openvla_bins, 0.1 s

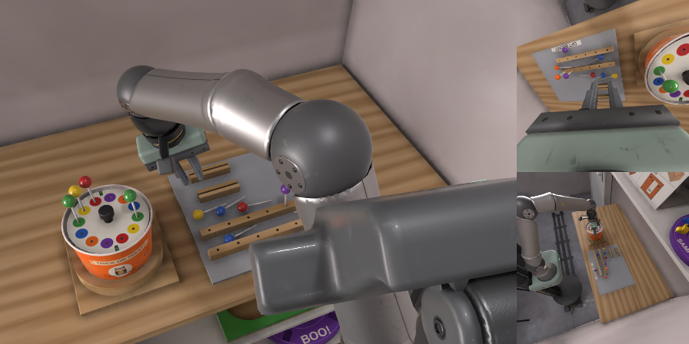R -123 6 947, 22 57 79, -94 34 2, 18. Camera 944, 3 -67 -74

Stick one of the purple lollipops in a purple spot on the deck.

146 127 130 123 121 105 43
